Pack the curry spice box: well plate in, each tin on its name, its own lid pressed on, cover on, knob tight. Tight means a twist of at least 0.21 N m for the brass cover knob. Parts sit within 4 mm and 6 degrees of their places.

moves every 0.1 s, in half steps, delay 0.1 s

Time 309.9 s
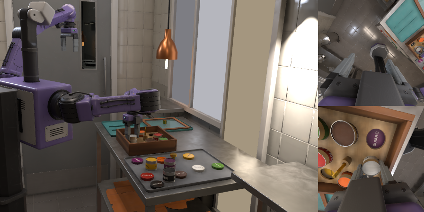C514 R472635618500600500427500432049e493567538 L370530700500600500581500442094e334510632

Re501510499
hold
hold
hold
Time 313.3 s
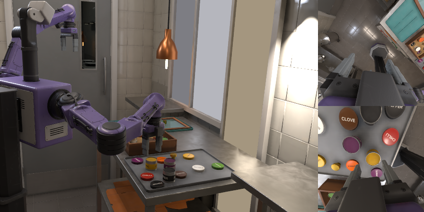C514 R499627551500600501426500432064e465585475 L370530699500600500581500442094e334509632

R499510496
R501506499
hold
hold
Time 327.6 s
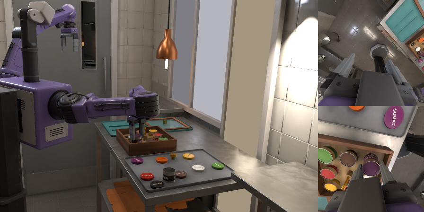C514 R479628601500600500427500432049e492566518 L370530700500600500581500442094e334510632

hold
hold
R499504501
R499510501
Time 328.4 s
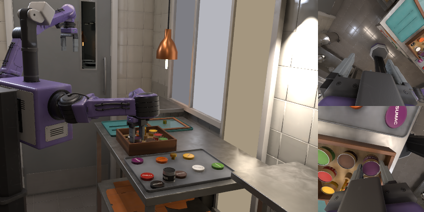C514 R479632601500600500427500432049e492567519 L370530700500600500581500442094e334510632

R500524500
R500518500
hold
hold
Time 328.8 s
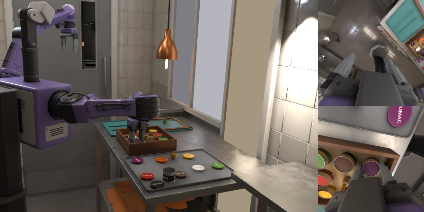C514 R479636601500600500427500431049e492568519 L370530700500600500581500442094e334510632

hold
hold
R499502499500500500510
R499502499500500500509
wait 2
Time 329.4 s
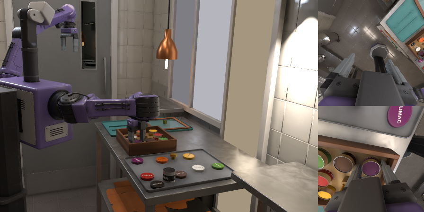C514 R479636601500600500427500431058e492568519 L370530700500600500581500442094e334510632

R500500500
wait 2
R500482500
R501460499
R505430488
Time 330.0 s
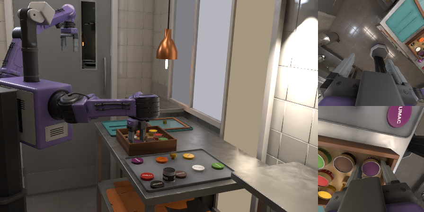C514 R479634601500600500427500432058e492567519 L370530700500600500581500442094e334510632

R512416474
R528424441
R544446411
R561474390
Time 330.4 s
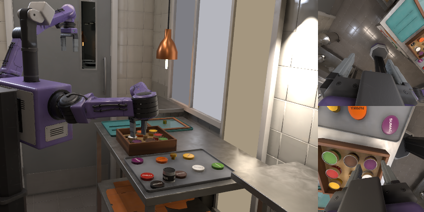C514 R483621593500600501427501431058e490567509 L370530700500600500581500442094e334510633

R568496384499500501506
R572508383
R568512381e442560407
R561514379e434554414
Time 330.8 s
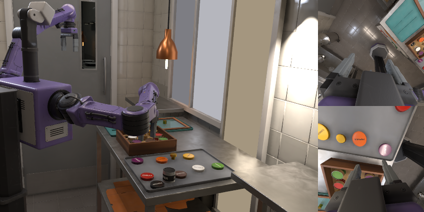C514 R494620576499600501427500431064e484575495 L370530699500600500581500442094e334510633

R553514373e427546418
R549514368
R546514368
R551514370
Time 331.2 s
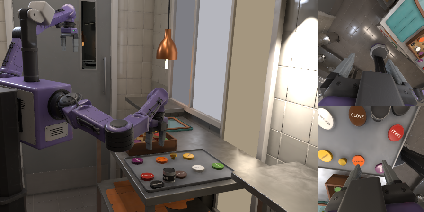C514 R504623552499600501427500431064e468585477 L370530700500600500581500442094e334510633

R553514373
R554514380
R551516391
R541518413
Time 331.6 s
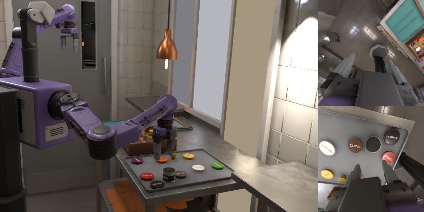C514 R512625534499600501427500431064e460587471 L370530700500600500581500442094e334510633

R529522439
R516518467
R507516486499500499500
hold
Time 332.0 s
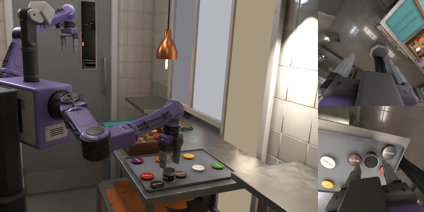C514 R517629523499600500427500431064e455587469 L370530700500600500581500442094e334510632

R500506500
hold
hold
hold
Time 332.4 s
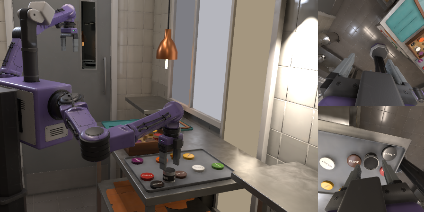C514 R517629523500600500427500431064e455587469 L370530700500600500581500442094e334510632

R499510501
R499520501
R499532501
R500534500
R500530500
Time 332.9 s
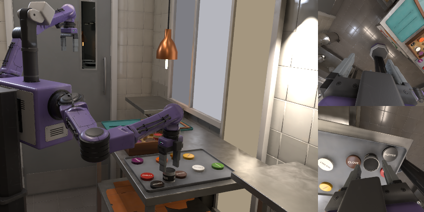C514 R517633524500600500427500431064e454589469 L370530700500600500581500442094e334510632

R500522500
R500512500499500499500
hold
hold
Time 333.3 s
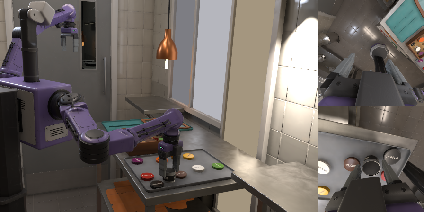C514 R517637524500600500427500431064e454589469 L370530700500600500581500442094e334510632

R499500499500500500476
hold
hold
hold
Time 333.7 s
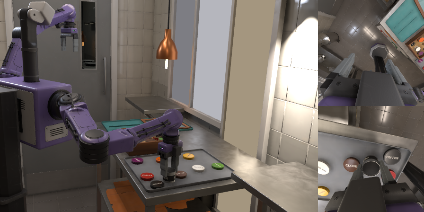C514 R517637523500600500427500431049e454589468 L370530700500600500581500442094e334510632

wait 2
R498482504
R495464512
R485444535
R472436559
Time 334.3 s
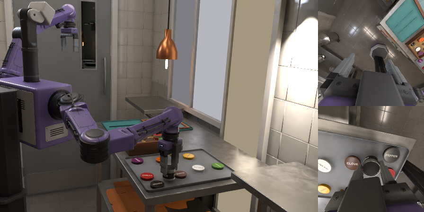C514 R516632525500600500427500432049e455588469 L370530700500600500581500442094e334510632

R461438585
R453446603500498500500
R449460614
R449470620501498501500
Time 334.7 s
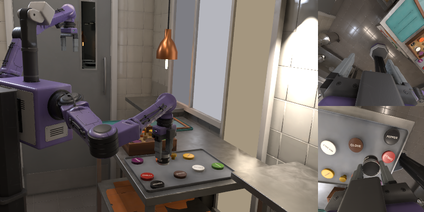C514 R510623539501600499427500431049e461586472 L370530700500600500581500442094e334510632

R451478623501498501500
R454484626
R453488625
R447490624
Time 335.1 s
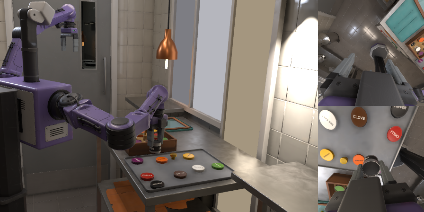C514 R500619563500600499428500430049e476581485 L370530700500600500581500442094e334510632

R442492621503498500500
R436494618
R437494619
R439494621501498501500
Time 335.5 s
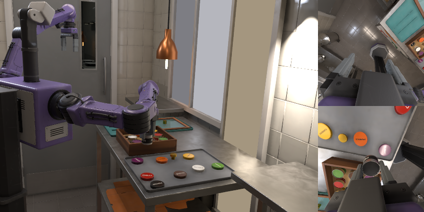C514 R491618581500600499429500430049e484574496 L370530700500600500581500442094e334510632

R441496624
R446498626
R446500626503498500500
R446502626
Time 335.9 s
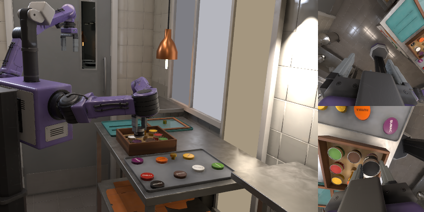C514 R480617605500600499430499429049e492562522 L370530700500600500581500442094e334510632

R444506624503498500500
R446512623
R449524614
R454534602503498500500
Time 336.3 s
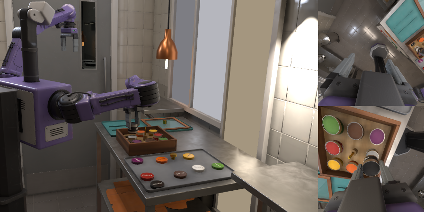C514 R470619625500600499430499428049e491559545 L370530700500600500581500442094e334510632

R467542572
R482544543e493526543
R495534518
R501524504
